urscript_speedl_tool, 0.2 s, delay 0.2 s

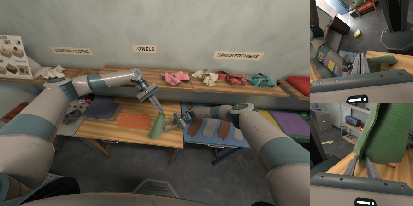R 74 751 399, -85 45 -29, -36 -8 93, 35. L 41 503 393, 59 67 -45, -80 53 -28, 2. Base. Camera 1607, 0 74 67, 100 0 0

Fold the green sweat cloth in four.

speedl(in_tool([-0.002, 0.000, 0.003, 0.00, 0.00, 0.00]), a=5) # right
rq_move(186) # right
speedl(in_tool([0.000, 0.000, 0.000, 0.00, 0.00, 0.00]), a=5) # left
rq_move(255) # left
set_base([0.000, 0.000, 0.00])
